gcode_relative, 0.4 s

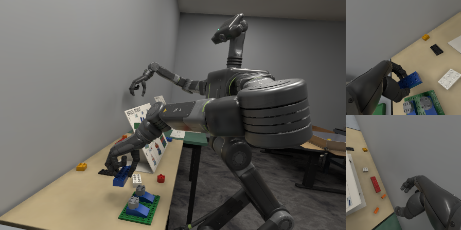R 461 -436 312, -1 1 -100, 92 39 0, 49, tips 15 15 124, 24 79 125, 6 79 125, -10 40 66, -21 39 59. L 424 255 104, 1 1 -100, -100 6 -1, 25, tips 15 -26 124, 25 -65 125, 8 -66 125, -10 -41 58, -21 -41 52. Base. Camera 341 780 390, -11 -98 -16, -99 9 10

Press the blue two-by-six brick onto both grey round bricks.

T1 G91 G1 X-0.8 Y0.1 Z0.4 A0.0 B0.0 C0.0 S48.8
T2 G91 G1 X-37.2 Y15.7 Z-20.4 A0.0 B0.0 C-7.0 S10.6
T2 M100 (ring) -0.6 -2.5 -1.8
T2 M100 (little) -0.6 -0.7 -1.7
